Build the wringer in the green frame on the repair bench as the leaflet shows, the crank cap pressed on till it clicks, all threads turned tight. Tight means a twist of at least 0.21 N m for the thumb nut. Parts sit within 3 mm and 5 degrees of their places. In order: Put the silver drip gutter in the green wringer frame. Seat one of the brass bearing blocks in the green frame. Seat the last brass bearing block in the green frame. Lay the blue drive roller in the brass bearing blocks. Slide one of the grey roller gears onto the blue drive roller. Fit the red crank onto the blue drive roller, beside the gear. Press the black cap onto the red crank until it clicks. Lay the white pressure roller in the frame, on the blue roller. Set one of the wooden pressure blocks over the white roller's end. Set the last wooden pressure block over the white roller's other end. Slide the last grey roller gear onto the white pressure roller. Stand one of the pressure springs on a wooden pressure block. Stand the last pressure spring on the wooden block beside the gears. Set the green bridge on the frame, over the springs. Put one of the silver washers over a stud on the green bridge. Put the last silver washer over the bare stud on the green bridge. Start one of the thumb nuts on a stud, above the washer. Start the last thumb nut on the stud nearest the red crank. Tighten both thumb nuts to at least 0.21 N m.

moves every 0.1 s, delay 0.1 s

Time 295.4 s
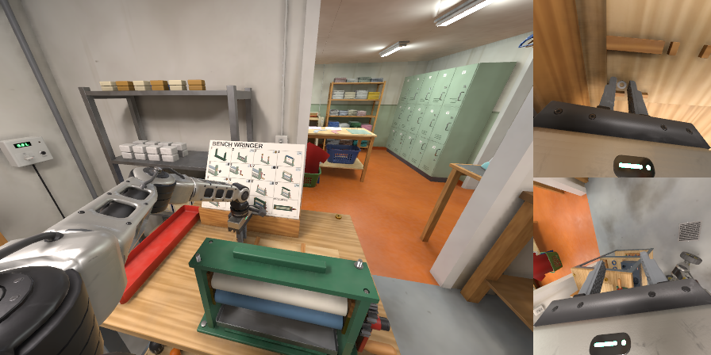C525 R612553230530588538490542410061e602536144 L475632382500600500459500409020e436545329 E537525

L500501500
hold
hold
L500501500500500500492
hold
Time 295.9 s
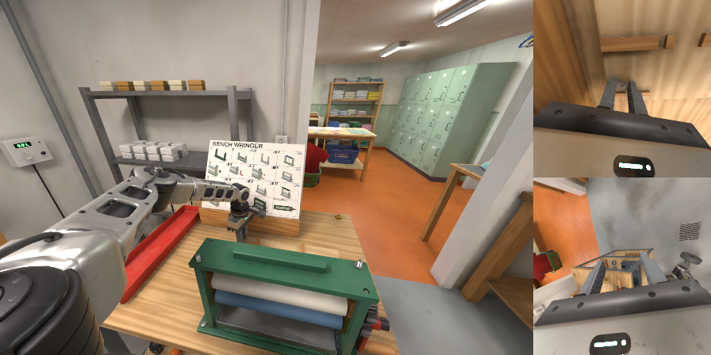C525 R612553229530588538490542410061e602536144 L475632382500600500453500412020e437545329 E537525

hold
hold
hold
hold
L499489500
L499475499
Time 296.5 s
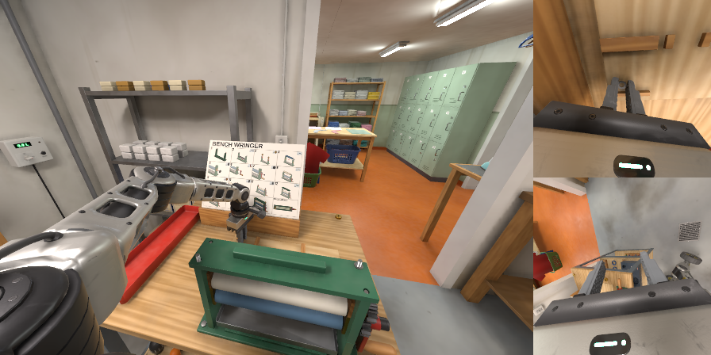C525 R612553229530588538490542410061e602536144 L475630381500600500453500412015e436544329 E537525

L501460498
L503453493
Re500500501 L507456477e478479492
L510464460e476482490
L511474455
